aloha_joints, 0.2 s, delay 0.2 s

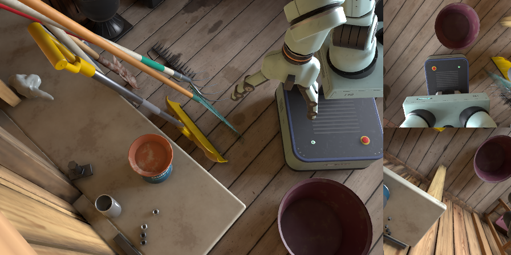R joints 26 -2 1 74 -56 115 -144, 400 -564 1231, 9 -4 -100, 23 97 -2, 152, tips 0 -92 177, 15 90 178, -15 90 178. L joints -47 42 -19 33 -73 158 51, 532 -27 1282, 0 0 -100, 0 -100 0, 152, tips 0 92 177, 15 -91 178, -15 -91 178. Torso joints 433. Camera 769 -769 1990, -38 1 -93, 4 100 -1
[-0.829, 0.739, -0.339, 0.582, -1.280, 2.759, 0.893, 1.00, 0.000, 0.092, 0.177, 0.015, -0.091, 0.178, -0.015, -0.091, 0.178, 0.460, -0.036, 0.025, 1.285, -0.977, 2.001, -2.516, 1.00, 0.000, -0.092, 0.177, 0.015, 0.090, 0.178, -0.015, 0.090, 0.178, 0.433]

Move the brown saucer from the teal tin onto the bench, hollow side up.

[-0.829, 0.739, -0.340, 0.583, -1.281, 2.760, 0.892, 1.00, 0.000, 0.092, 0.177, 0.015, -0.091, 0.178, -0.015, -0.091, 0.178, 0.559, 0.058, -0.091, 1.171, -0.806, 1.775, -2.354, 1.00, 0.000, -0.092, 0.177, 0.015, 0.090, 0.178, -0.015, 0.090, 0.178, 0.433]
